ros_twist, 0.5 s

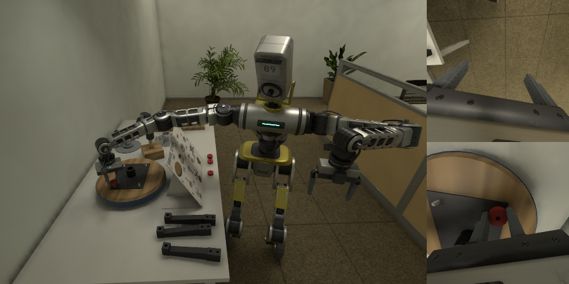R 326 -710 94, -1 0 -100, 63 -78 0, 33. L 414 208 304, 0 0 -100, 0 100 0, 110. Base. Camera 1069 -39 839, -84 -19 -51, -23 97 1

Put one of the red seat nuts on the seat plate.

right_twist: {linear: {x: -0.001, y: 0.000, z: -0.012}, angular: {x: 0.00, y: 0.00, z: -0.03}}
right_gripper: {position: 0.028}
left_twist: {linear: {x: 0.000, y: 0.000, z: 0.000}, angular: {x: 0.00, y: 0.00, z: 0.00}}
left_gripper: {position: 0.110}
cmd_vel: {linear: {x: 0.000, y: 0.000}, angular: {z: 0.000}}
